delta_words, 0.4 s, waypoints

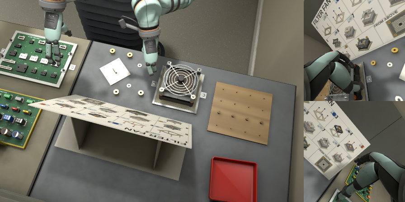R -253 689 459, 0 100 0, -25 0 -97, 81, tips 13 -10 103, 18 89 104, 3 90 105. L -11 831 476, -1 100 1, -20 -1 98, 13, tips 14 -21 90, 14 -58 91, 6 -36 62. Base. Camera 933, 0 92 39, 100 0 0

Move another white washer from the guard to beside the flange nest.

R right 1 near 1 L right 43 down 5 near 73 ccw 18 close 1t500500500i500500500m500500500 B500500500
